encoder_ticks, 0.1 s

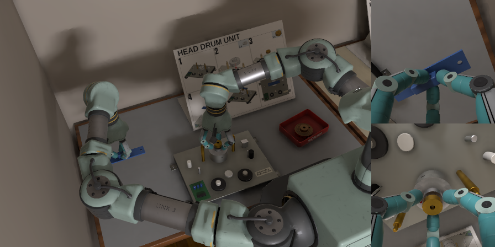R joints 105 -9 -110 72 -94 88 -159, 485 128 95, 0 0 -100, 88 48 0, 31, tips 0 -24 146, 20 12 146, -20 12 147. L joints 93 56 -80 77 134 -128 -26, 540 433 148, 0 0 -100, 5 100 0, 12, tips 0 13 145, 12 -8 145, -12 -7 146. Torso joints 269. Base. Camera -285 462 1066, 66 -20 -72, -38 -92 -9
3248,1944,796,2871,982,3046,242,31,0,-24,146,20,12,146,-20,12,147,3104,2681,1136,2923,3572,597,1753,12,0,13,145,12,-8,145,-12,-7,146,269,0,0,2048

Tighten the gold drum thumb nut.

3247,1944,796,2871,982,3047,242,24,0,-20,147,17,10,147,-16,9,147,3104,2681,1136,2923,3572,597,1753,0,0,5,141,-5,-2,136,5,-1,136,269,0,0,2048
